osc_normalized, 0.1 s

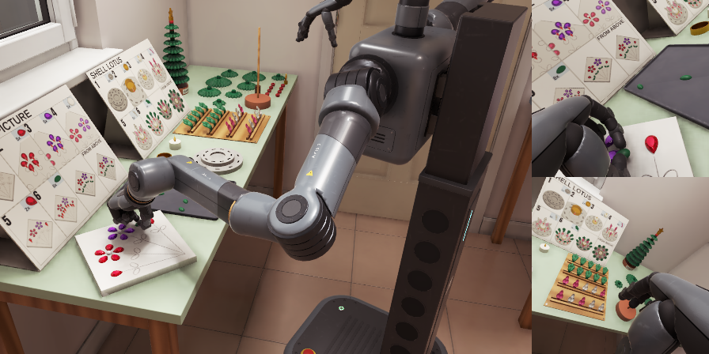R 419 -299 1096, 0 1 -100, 100 0 0, 96, tips 17 -13 122, 29 106 123, 6 107 125, -18 107 121. L 481 430 793, 2 -14 -99, -100 -2 -2, 0, tips 17 -34 107, 25 -56 109, 6 -44 70, -13 -40 63. Camera -252 1021 1455, 46 -73 -50, -83 -55 3

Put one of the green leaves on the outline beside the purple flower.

[0.000, 0.000, 0.000, 0.000, 0.000, 0.000, -1.00, 0.000, 0.000, 0.000, 0.000, 0.000, 0.000, 0.000, 0.000, 0.000, 0.000, 0.000, 0.000, -0.026, 0.030, -0.001, 0.001, -0.001, -0.053, 1.00, 0.000, 0.000, 0.000, 0.000, 0.000, 0.000, 0.000, 0.000, 0.000, 0.000, 0.000, 0.000]
